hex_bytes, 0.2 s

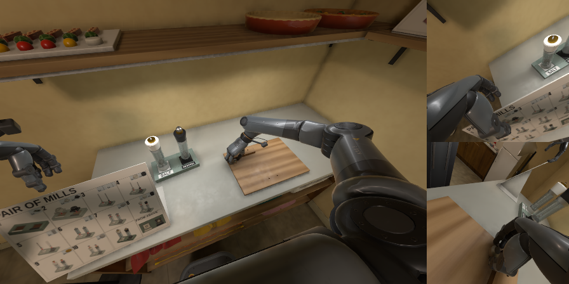R 120 649 468, 0 100 1, -90 1 -44, 28, tips 17 25 123, 25 69 124, 6 70 124, -13 40 66. L -448 344 190, 18 94 -30, 50 -35 -79, 59, tips 17 -9 124, 27 -85 125, 6 -85 125, -16 -85 121. Base. Head -16 47. Camera 681, 0 73 68, 100 0 0

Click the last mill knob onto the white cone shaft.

7FA80481B800800800C607FF8298007FF7D28008007D3800800800800800800800800800800607800800800800800800800800800800800800800800800800800
